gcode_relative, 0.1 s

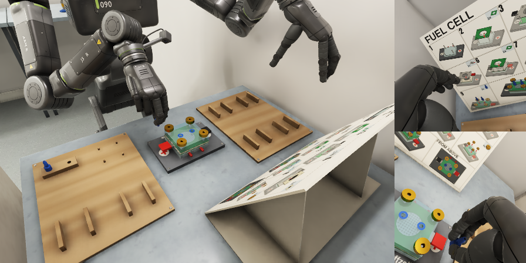R 456 -68 107, 9 0 -100, 100 -1 9, 4, tips 16 37 124, 25 54 125, 6 58 125, -10 43 55, -22 42 50. L 619 225 235, 0 0 -100, -94 -33 0, 96, tips 15 12 123, 21 -106 124, 4 -106 125, -13 -107 122, -28 -105 102. Base. Camera 889 -249 446, -63 45 -64, 56 83 3

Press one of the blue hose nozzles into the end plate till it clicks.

T1 G91 G1 X5.8 Y20.6 Z-0.5 A0.0 B0.0 C3.3 S0.0
T2 G91 G1 X0.1 Y0.4 Z-0.1
